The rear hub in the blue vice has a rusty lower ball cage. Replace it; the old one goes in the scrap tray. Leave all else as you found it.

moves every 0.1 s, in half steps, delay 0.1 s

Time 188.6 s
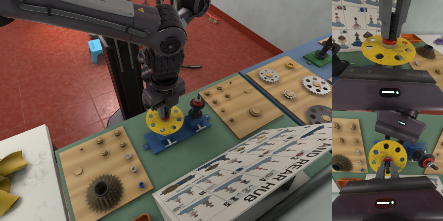C553 R501625340500600500591500542014e435527323 L502639338524521405403500475023e530587449

R497498505500602500500e494516502
R497498505500604500500e500500500
R497498505502602499500
R499498504502602499500e500500500
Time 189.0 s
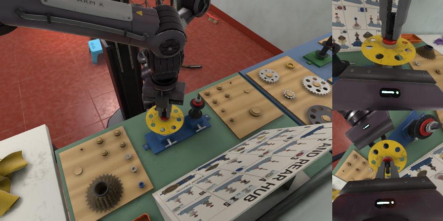C553 R501625340500600500594500466014e434530323 L502639338524521405403500475023e530587449

R499498504500602500500e504498501
R499498504501602502500e506494500
R499498504501604502500e504500501
R499498504500604500500e504498501
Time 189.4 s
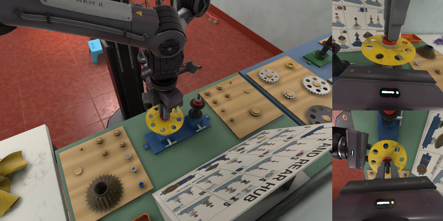C553 R501625340500600500542500409014e434529323 L502639338524521405403500475023e530587449

R499498504500602500500e498504501
R499498504500602500500e503502501
R499498504500604500500e500500500
R499498503500604500500
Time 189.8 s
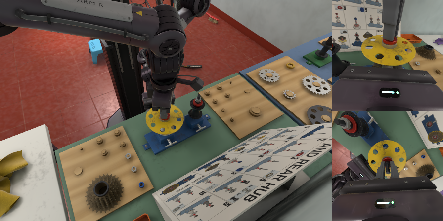C553 R501625340500600500466500406014e434529323 L502639338524521405403500475023e530587449

R499498503500602500500
R499498503500596500515e495518504
R499498503500560500512
R499498503500520500500
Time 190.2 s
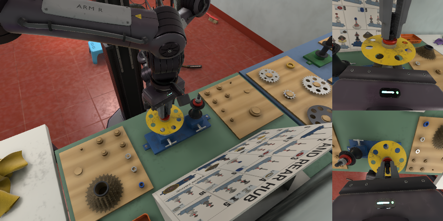C553 R501625340500600500416500445014e433533324 L502639338524521405403500475023e530587449

hold
hold
hold
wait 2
R501498502500456500500
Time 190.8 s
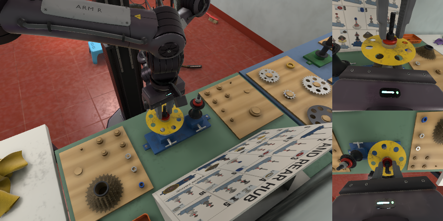C553 R500625340500600500416500446026e433533324 L502639338524521405403500475023e530587449

R501498502500414500500
R501498504500398500500
R499500504500398500500e511472496
R499498503500398500500
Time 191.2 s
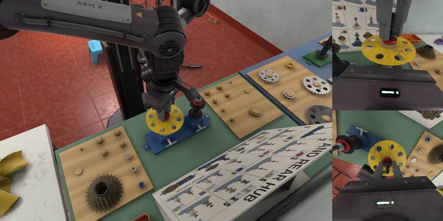C553 R501625340500600500462500407026e435529323 L502639338524521405403500475023e530587449

R501498502500396500500
R501498502500396500500
R499498503500398500500e515470500
R499498503499398498500
